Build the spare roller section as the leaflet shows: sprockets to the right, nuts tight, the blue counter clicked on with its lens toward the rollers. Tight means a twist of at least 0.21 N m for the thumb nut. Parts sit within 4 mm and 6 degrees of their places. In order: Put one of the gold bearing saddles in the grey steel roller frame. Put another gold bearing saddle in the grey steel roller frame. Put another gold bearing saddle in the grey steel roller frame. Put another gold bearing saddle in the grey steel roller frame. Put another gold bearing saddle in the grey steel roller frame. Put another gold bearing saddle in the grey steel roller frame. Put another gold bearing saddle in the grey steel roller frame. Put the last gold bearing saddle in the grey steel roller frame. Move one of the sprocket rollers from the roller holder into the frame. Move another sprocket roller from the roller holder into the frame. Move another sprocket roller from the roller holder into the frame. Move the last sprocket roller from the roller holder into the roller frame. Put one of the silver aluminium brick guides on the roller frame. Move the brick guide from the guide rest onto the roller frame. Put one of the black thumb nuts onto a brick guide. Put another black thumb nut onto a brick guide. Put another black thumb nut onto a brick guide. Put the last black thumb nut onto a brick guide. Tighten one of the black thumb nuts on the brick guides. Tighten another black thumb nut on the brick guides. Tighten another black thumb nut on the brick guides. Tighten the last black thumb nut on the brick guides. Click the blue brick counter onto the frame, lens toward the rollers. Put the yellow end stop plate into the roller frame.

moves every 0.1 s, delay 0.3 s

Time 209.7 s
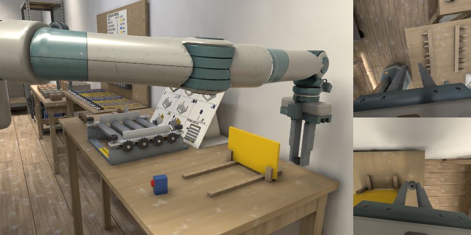C514 R584570432501600500538500407028e512502383 L366546581500600500585500552043e281493577

R452481546
R449493549500501501500
R448498550
R448501550
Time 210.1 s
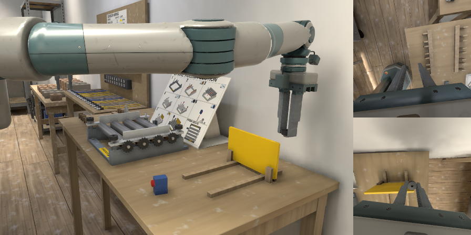C514 R574555442501600500536500407028e512497382 L366546581500600500585500552043e282493577

R448501550501501501500
R448501550
R448501550500501500500e499501529
R448501550500501500500e499500534
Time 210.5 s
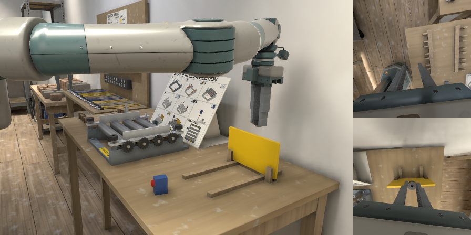C514 R557555458500600500535500406028e513498387 L366547581500600500585500552043e282493577

R448501550e498500537
R448501550e497502540
R449502549501501501500e496502541
R449501549
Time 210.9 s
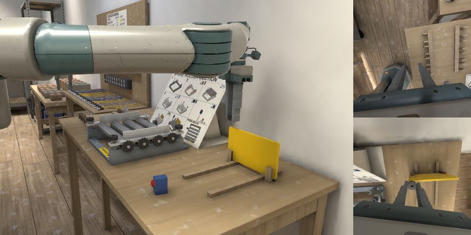C514 R541555475501600500534499406028e512498396 L366546581500600500585500552043e282492577

R449501549
R448501550500501500500
R448501550500501500500
R448501550
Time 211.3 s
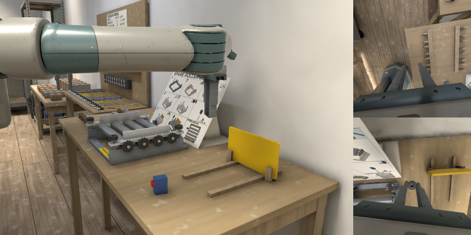C514 R524556491500600500533500406028e511499409 L366547581500600500585500552043e281492577

R449501549501501500500
R449501549501501500500
R449501549
R449501549501501500500
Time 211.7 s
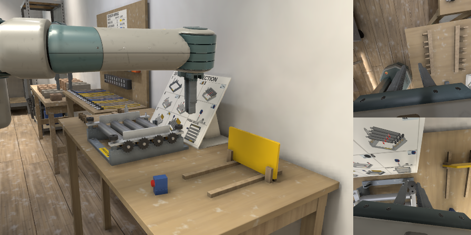C514 R510556506500600499532499405028e508499421 L366547581500600500585500552043e281492577

R449501549
R449501549501501500500
R449501549500501500500
R449501549
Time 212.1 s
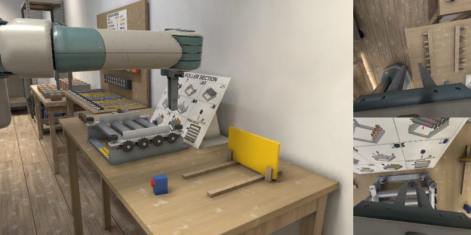C514 R491557525500600500531500405028e499499442 L366547581500600500585500552043e281492577

R449501549501501500500
R450503548
R453507545501501500500
R465516533
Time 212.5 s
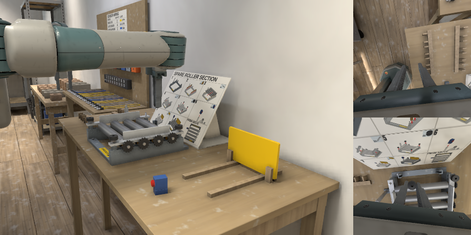C514 R475558541500600499530499405028e487499460 L366547581500600500585500552043e282492577

R479523519501501500500
R492520507
hold
hold
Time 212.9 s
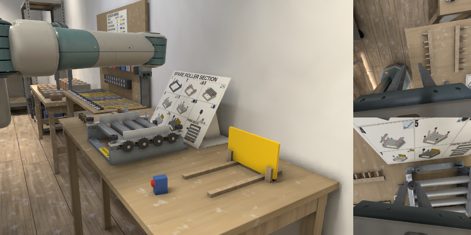C514 R461561555500600499529499404028e475500472 L366547581500600500585500552043e282492577

hold
hold
hold
hold
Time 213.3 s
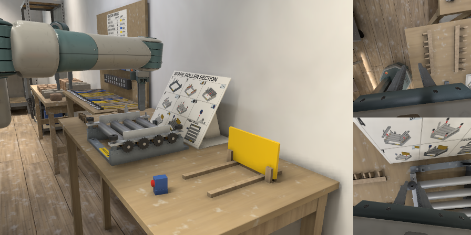C514 R460566557500600500529500404028e475502472 L366547581500600500585500552043e282492577

hold
R501499497
hold
hold
hold
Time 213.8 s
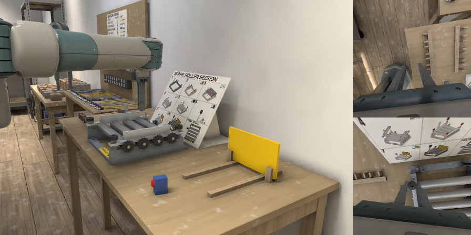C514 R460566557500600500529500404028e475502472 L366547581500600500585500552043e282492577

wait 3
R500498498
hold
hold
R505499500
R510500501500500499500
R512502501
R511504501
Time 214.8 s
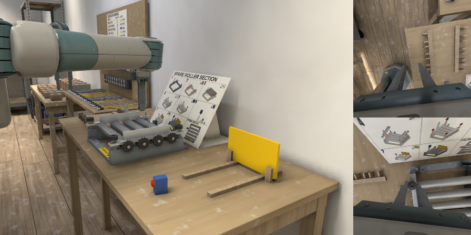C514 R460565556500600500529500404028e475502472 L366547581500600500585500552043e282492577

R507506500
R504507499
R501510499
R500511499
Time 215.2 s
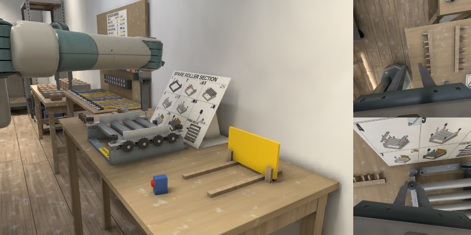C514 R464567557500600500528500404028e474503472 L366547581500600500585500552043e282492577

hold
R499504498500500500500
hold
hold
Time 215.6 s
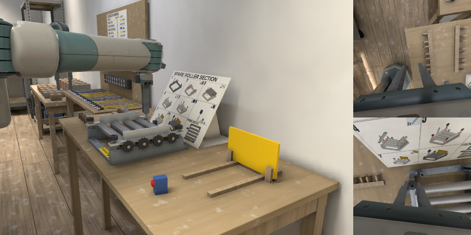C514 R464570557501600500529500404028e474504472 L366547581500600500585500552043e282492577

R500500498
R500500498500500500511
hold
hold
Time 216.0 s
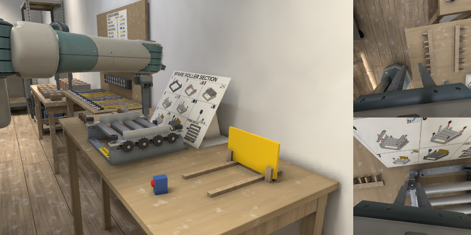C514 R464570557501600500528500404027e474505472 L366547581500600500585500552043e282492577

hold
hold
hold
R500486498500498500500 L512500496500495500495
R500474497500496500500 L525501492500490500500
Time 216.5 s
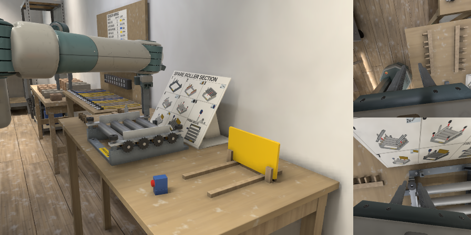C514 R464571557501600500528500404038e474505472 L366547581500600500585500552043e282492577

R503461494500490500500 L543502488500484500500
R507457487500484500500 L554503486500480500500
R514461477500479500500 L561504485500477500500
R520471468500477500500 L564504484500476500500
R526485457500477501500 L564504483500475500500e565494512
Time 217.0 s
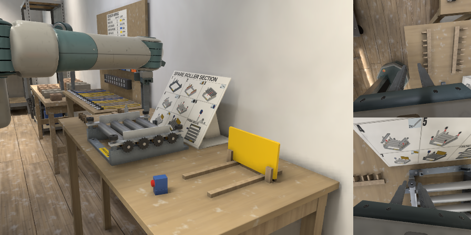C514 R465563557501600500534500406038e476499471 L374547579500600500579500562038e293491581

R530496450500477501500 L565504482500475500500e568492508
R534503444499477500500 L564504483501475499500
R535507442499477500500 L564504483501476499500
R535508442499477500500 L564504484501476499500
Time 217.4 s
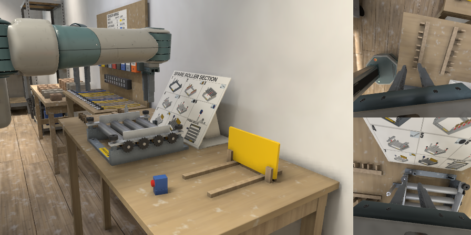C514 R471554547501600501557500418038e487496460 L395549574500600500559501581038e314489585

R535509442499478501500 L563505484500476499500
R535509441499478501500 L564505484500475500500
R535509441499478500500 L564505483500475499500
R535509442500478500500 L564504483501475499500
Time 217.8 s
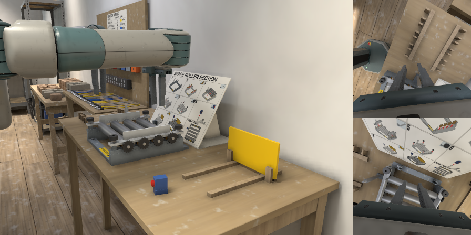C514 R481556531501600501574500433038e496498447 L413550570500600500538500593038e330488586

R534508444500478500500 L564504483501476499500
R529507452499481500500 L564504484501476499500e564499479
R522505462499482500500 L563505484501476499500
R513503476499470500500 L560508485501475499500
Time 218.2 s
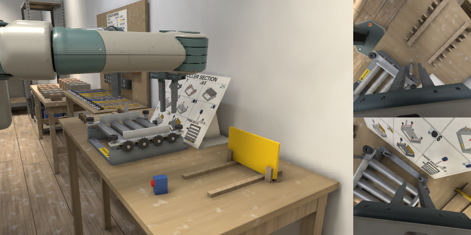C514 R494560510501600501590500456038e508501423 L437553564499600499507501600038e356488581

R506501488499454500500 L553512487501476499500
R501500496499440500500 L537519491500481499500
R499499499500434500500 L521523496500483499500
R498499500500432500500 L507519499500471499500
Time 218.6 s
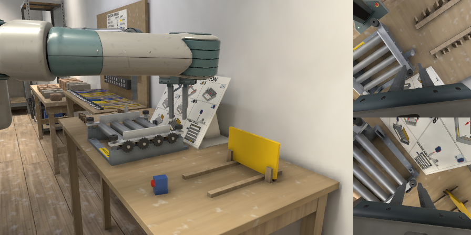C514 R501562498501600501598500482038e510502413 L457555559499600500479500598038e375488573

R498498500500431500500 L501511500501454499500
R498499500500431500500 L499502500501440499500
R499499499500431500500e500496503 L499499500501433500500
R499499499500431500500 L499499500500431500500e503496498
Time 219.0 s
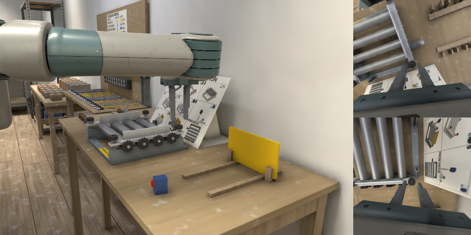C514 R502562498500600501585500552038e510502413 L465562557499600499454500589038e380492571

R499499499500431500500 L499499499500430500500
R499498500500431500500 L499498499500430500500
R499499500500432500500 L498499499500430500500
R499499500500432499500 L499499500500430500500
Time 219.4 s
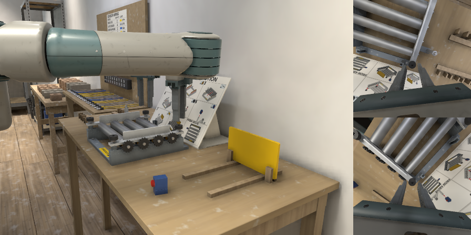C514 R501562498500600501534500594038e510501412 L465562557500600500410500544038e380491571

R499499500500432499500 L499499500500434500500
R499499499500431499500 L499499500500452500500
R499499499500435500500 L499499499500473500500
R499499499500452500500
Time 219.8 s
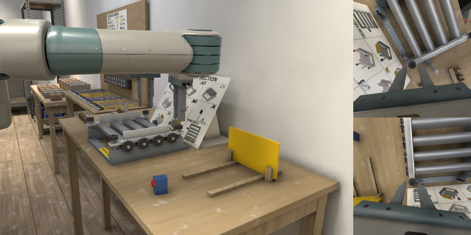C514 R502562498499600500459499591038e510500413 L465562557500600500405500468038e380489570

hold
hold
hold
hold
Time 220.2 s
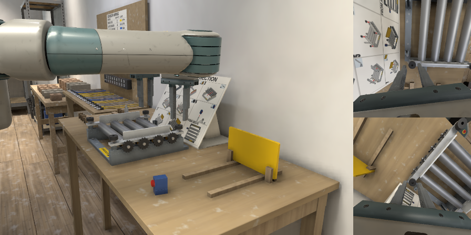C514 R502562498499600500407499538038e510501413 L465562557500600500427500432038e380489570

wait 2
L498499500
R498499501
hold
L498499500
R498499500
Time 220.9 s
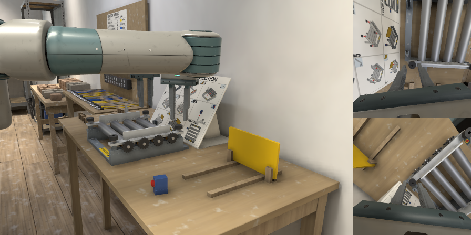C514 R502562498499600500406499534038e510501413 L465562557500600500427500432038e380489570

hold
hold
hold
hold
hold
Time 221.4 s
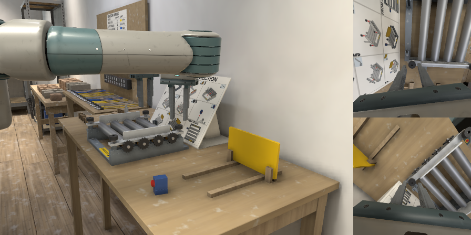C514 R501562498499600500406499534038e510501413 L465562557500600500427500432038e380489571

hold
R499499499500518500500 L499504500500495500500
R499500499499534500500 L499510500500491500500
R499507499499534499500 L499515499501489500500
R499514500 L499517499501491500500
R499518500500508499500 L499516499
R499517499 L499513499500497500500
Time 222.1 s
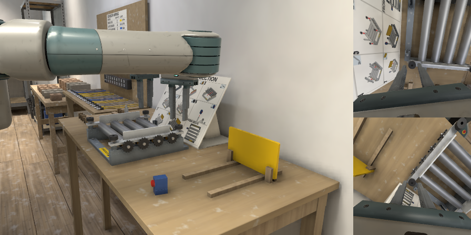C514 R501562498499600500418500557038e510501413 L465565558500600500432500426038e380490571

R499513499 L499508499
R499509499 L499505500
R499505499 L499502500
R499503500
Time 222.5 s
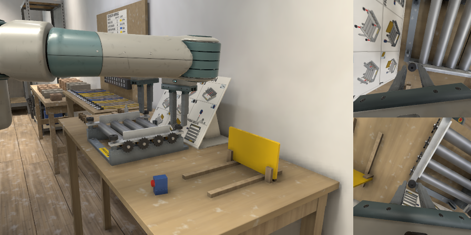C514 R501568498500600499422500563038e510504413 L465569557500600500436500423038e381492571

hold
hold
hold
R499499499500500500481 L499499499500500500481
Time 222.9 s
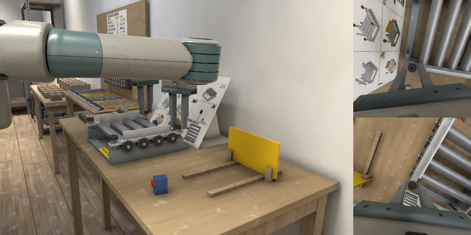C514 R501570498500600499422500563038e510505413 L465570557500600500436500423038e381493571

hold
hold
hold
R499499499500512500500 L499499500500512500500
R499499499500534500500 L499499500500534500500
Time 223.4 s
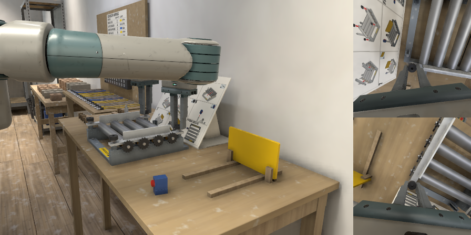C514 R501570498500600500422500563028e510505413 L465570557500600500436500423028e381493570

R499499500500554500500 L499499500500554500500
R499499500500566500500 L499499500500566500500
R499499500500570500500 L499499500500570500500
R499499500500571500490 L499499500500571500500
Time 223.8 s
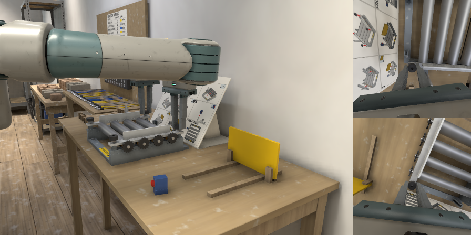C514 R501570498500600499443500582027e510505413 L465570557500600500417500444028e381493571

R499499500500572500500 L499499500500572500500
R499499500500572500500 L499499500500572500500
R499499499500572500500 L499499499500572500500
R499499499500572500500e500501501 L499499499500571500500e503502499
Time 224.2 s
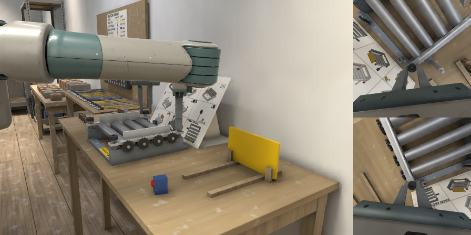C514 R501570498499600500518501598027e510507413 L465570557500600500402500520028e381495571

R499499499500572500500 L499499499500571500500
R499499499500572500500 L499499499500572500500
R499499499500571500500 L499499500500572500500
R499499499500571500500 L499499500499572500500
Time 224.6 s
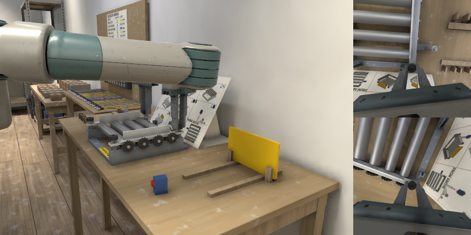C514 R501570498499600500583501555027e510507413 L465570557500600500446500584028e380495571

R499499499500572500500 L499499500500572500500
R499499499500572500500 L499499500500572500500
R499499499500572500500 L499499500500572500500
R499499499500572500500 L499499500500572500500
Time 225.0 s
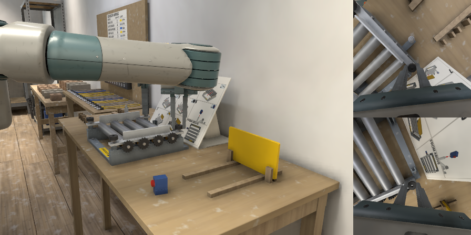C514 R501570498499600501598501478027e510508413 L465570557500600500523500597028e380496571

R499499499500572500500 L499499500500571500500
R499499500500572500500 L499499500500571500500e503500498
R499499500500572500500e499502503 L499499500500571500500
R499499500500571500500 L499499500500572500500
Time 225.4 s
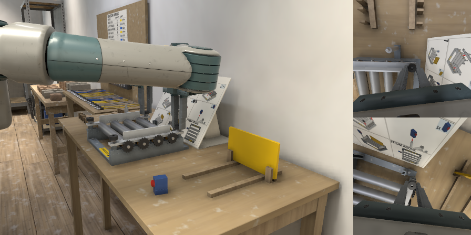C514 R501570498500600501552501414027e510510413 L465570557500600500586500550028e380497571

R499499500500571500500 L499499500500572500500
R499499500500572500500 L499499500500572500500
R499499500500572500500 L499499500500572500500
R499499500500572500500 L499499500500572500500
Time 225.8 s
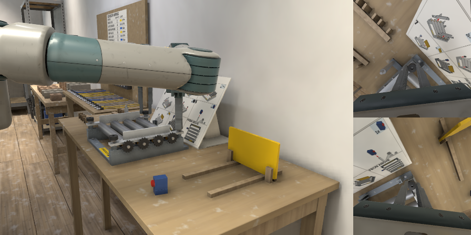C514 R501570498500600500474500403027e510511413 L465570557500600500596500473028e380497571

R499499500500560500500 L499499500500560500500
R499499500500538500500 L499499500500538500500
R499499500500518500500 L499499500500518500500
hold
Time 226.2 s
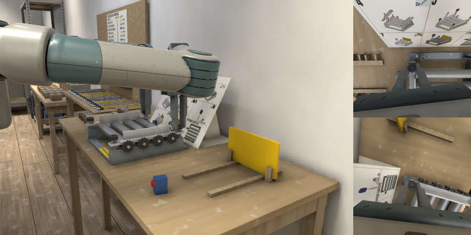C514 R501570498500600500414500450027e509513414 L465570557500600500549500413028e380498571

hold
hold
R499499500500500500511 L499499500500500500510
hold
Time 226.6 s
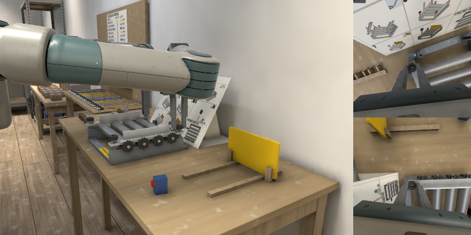C514 R501570498500600500407500464027e509513414 L465570557500600500534500406028e380498571

hold
hold
R499499499500496500500 L499499499500496500500
R499499499500478500500 L499499499500478500500
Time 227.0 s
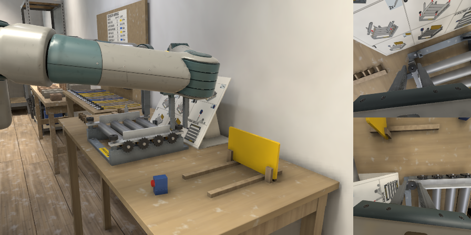C514 R501570498500600500407500464038e509513414 L465570558500600500534500406038e381498571

R499499499500456500500 L499499499500456500500
R499499500500439500500 L499499499500439500500
R499499500500431500500 L499499499500431500500
R499499500500429500500 L499499499500429500500
R499499499500429500500 L499499500500428500500e501499499
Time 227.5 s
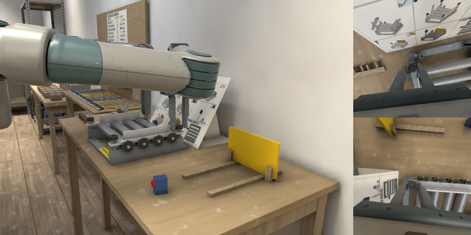C514 R501570498500600500420500439038e509513414 L465570557499600500559500419038e381498571

R499499499500429500500 L499499500500428500500
R498499499500428500500 L498499500501428500500
R498499499500428500500 L498499499500429500500
R499499500500428500500 L499499499500429500500
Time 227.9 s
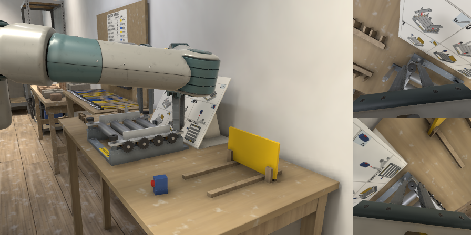C514 R501570498500600500487500401038e509511413 L465570557500600500599500486038e381497571

R499498500500428500500 L499499499500429500500
R499498500500428500500 L499499499500428500500e504498498
R499499500500428500500 L499499499500428500500
R499499499500429500500 L499498500500428500500
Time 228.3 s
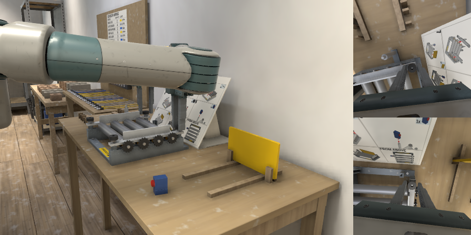C514 R501571498500600500563500422038e510510413 L465570557500600500579500561038e380497571

R499499499500429500500 L499499500500428500500
R499499499500429501500 L499499500501428500500
R499499500500428501500e500495502 L499500500501428500500
R499499500500428500500 L499499499501429500500
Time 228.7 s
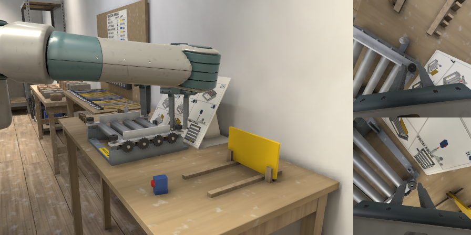C514 R501570498500600500600500491038e510509413 L465570557500600499510501599038e380496571

R499499500500428500500 L499499499500429500500e503497498
R498499499500428500500 L499498499500429500500
R499499499500428500500 L499499500500428500500
R499499499500429500500 L499499500500428500500
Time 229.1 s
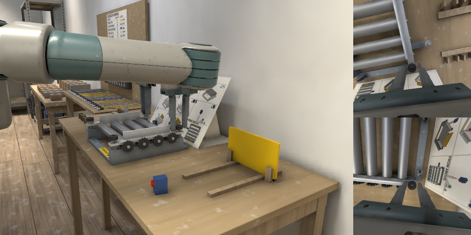C514 R501570498499600500575500566038e510507413 L465571557500600500436500576038e380496571

R499499499500429500500 L499499500500428500500
R499499500500429500500 L499499500500428500500
R499499500500428500500 L498499499500428500500
R499498500500432500500 L498499499500432500500
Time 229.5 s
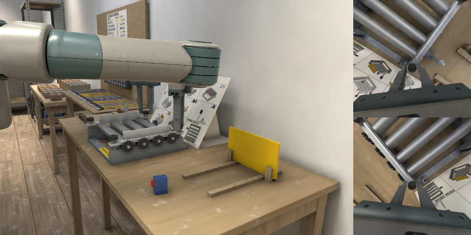C514 R501570498500600500505500600038e510506413 L465571557500600500400500506038e381494571

R499499499500450500500 L499499499500451500500
L499499500500473500500
R499499499
hold
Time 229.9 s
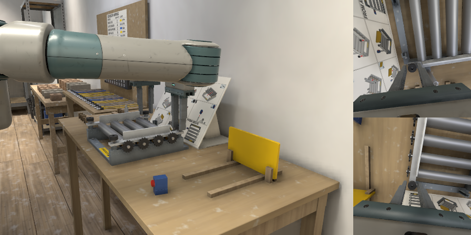C514 R501570498500600500433500574038e510506413 L465570557500600500425500434038e380494571

hold
R499499500500500499500
hold
L499499499
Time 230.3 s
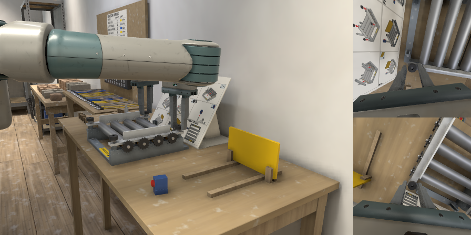C514 R501570498500600500422500563038e510506413 L465571557500600500436500423038e380494571

hold
R499499499500500500481 L499499499500500500481
hold
hold
hold
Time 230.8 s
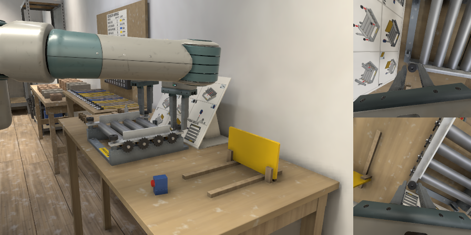C514 R501571498500600500422501563038e510506413 L465571557500600500436500423038e381494571

R499499499500512500500 L499499500500512500500
R499499499500533500500 L499499500500533500500
R499499499500554500500 L499499500500553500500
R499499500500566500500e499501504 L499499500500565500500
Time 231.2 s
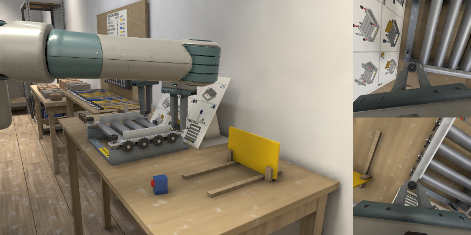C514 R501571498500600500424500564028e510506413 L465571557500600500434500425029e381494571

R499499500500570500500 L499499500500570500500
R499499500500571500500 L499499500500571500500
R499499500500572500500 L499499500500572499500
R499499500501572500500 L499499500500572499500e503502499
